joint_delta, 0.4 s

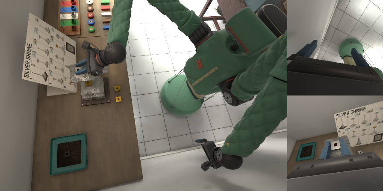R joints 123 36 -105 104 -125 78 84, 896 -144 318, 86 -20 -47, -22 -97 0, 29. L joints 167 -11 140 137 26 43 123, 440 455 131, 0 0 -100, 0 -100 0, 110. Torso joints 379. Base. Camera 772 230 880, -19 -25 -95, -92 38 9

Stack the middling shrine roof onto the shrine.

R474505480525461493539471 L500500500500500499500500 B500500500
